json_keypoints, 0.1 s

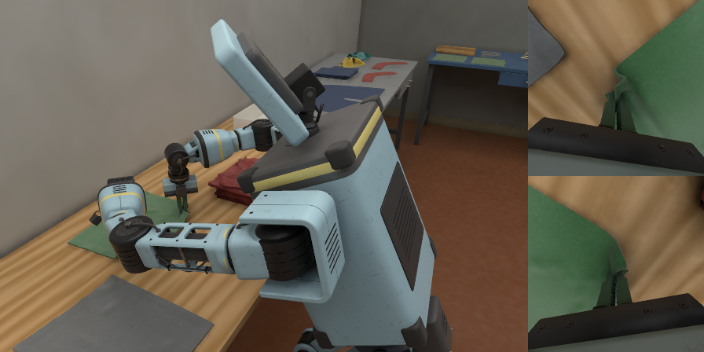R 598 -180 18, -1 -1 -100, -77 -64 2, 5. L 614 70 20, 0 1 -100, 62 -79 -1, 5. Base. Camera -149 831 813, 35 -81 -47, -92 -40 0
{"right": {"points": [599.8, -179.4, 138.4, 607.6, -172.2, 18.2, 588.5, -188.1, 18.6]}, "left": {"points": [613.9, 68.5, 140.3, 621.8, 59.9, 20.3, 606.4, 79.4, 20.4]}, "base": [0.0, 0.0, 0.000]}

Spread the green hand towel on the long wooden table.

{"right": {"points": [599.4, -179.5, 137.5, 605.9, -173.6, 17.4, 590.5, -186.3, 17.6]}, "left": {"points": [613.3, 70.4, 139.2, 620.0, 62.3, 19.2, 607.6, 78.0, 19.2]}}
